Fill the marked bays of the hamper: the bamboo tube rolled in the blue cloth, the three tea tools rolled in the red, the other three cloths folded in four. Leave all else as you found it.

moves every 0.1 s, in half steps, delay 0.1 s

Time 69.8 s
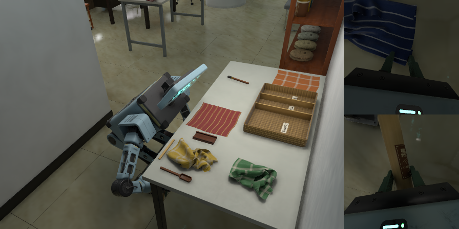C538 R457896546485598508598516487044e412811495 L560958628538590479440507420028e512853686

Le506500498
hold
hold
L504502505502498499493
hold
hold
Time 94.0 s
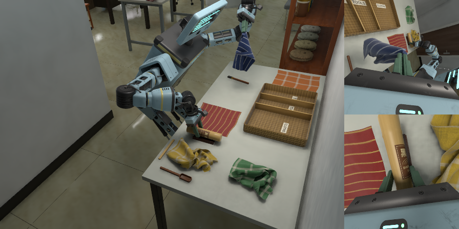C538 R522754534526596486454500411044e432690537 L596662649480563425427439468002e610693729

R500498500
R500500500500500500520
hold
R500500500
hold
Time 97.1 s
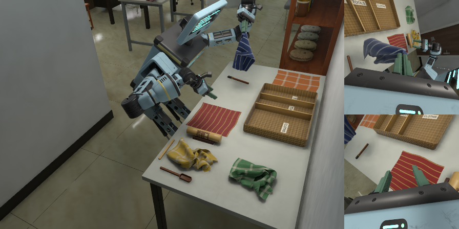C538 R547714574566569530526516405057e448709531 L596662649480564425427439468002e610693728

R547488576505476481500
R545490573505476481500
R542492569504474481500
R541492566504474481500
R537494561504476481500
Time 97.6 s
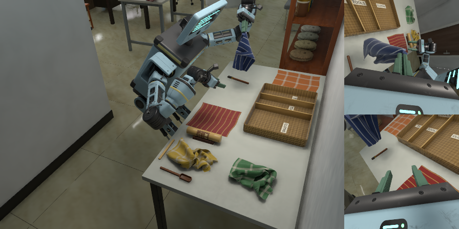C538 R559711594567556549550513415054e471723530 L596662649480564425427439468002e610693728

R533496558505476481497
R531498552505476481500
R530498549505476481500
R528498545504476481500
R525500542504476481500
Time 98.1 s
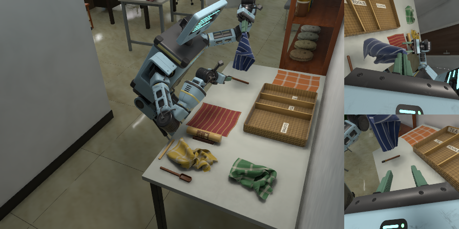C538 R568710609563542566570506429051e485732535 L596662649480564425427439468002e610693728

R522500539504478483500
R513500523504486488500
R505500507
R500500500500500500500
hold
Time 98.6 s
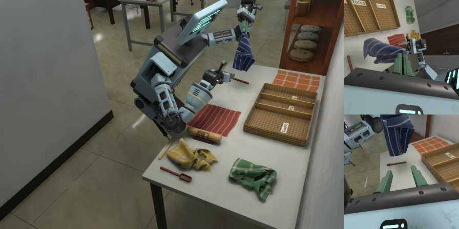C538 R572710615558534574579500439051e490737538 L596662649480563425427439468002e610693728

R502498499500500500497
R507492502500504500500 L504500499500496500500
R512486504500508500496 L510500498500490500500
R515482505500508500500 L512500498500488500500
R519480504502508499500 L512500498500488500500
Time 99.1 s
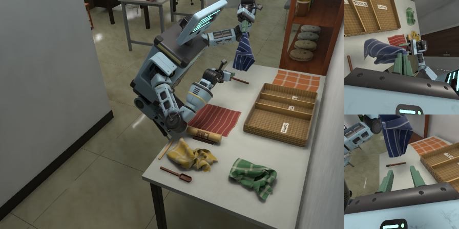C538 R573708615560534572577500436045e492735538 L597662649484564425429439464002e610693729

R521480505502510499500 L514500497500488500500
R524476506500510500495 L516500496500488500500
R524474506500510500500 L518500495498488501500
R526470507499510498500 L520500496498488501500
R528470506499510498500 L522502496500488500500
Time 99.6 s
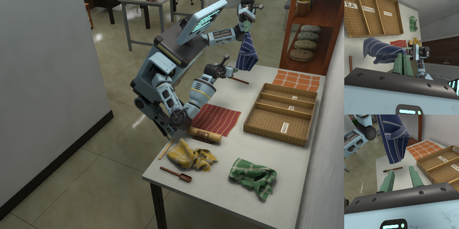C538 R579702617567533567571500429040e500731540 L601662647492563423434439457002e610693730

R531468507500510500495 L522500496500488500500
R531468507502510499500 L521500494500488500500
R531468507502510499500 L521500494500488500500
R529470508500508500500 L519500495500488500500
R528470506499508498496 L518500497500488500500
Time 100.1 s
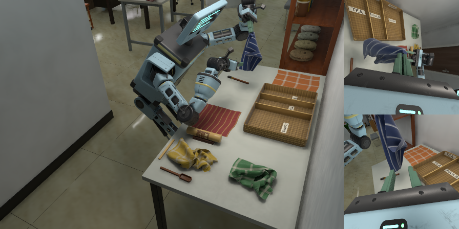C538 R588693619572532561564500423035e510725543 L607662646500563423439439450002e610692731

R526472507499510498500 L518500497500488500500
R524474506502510499497 L518500495500488500500
R519476505502510499500 L516500496500488500500
R519480504500510500500 L512500498500490500500
R517482504499510498500 L512500498499490498500
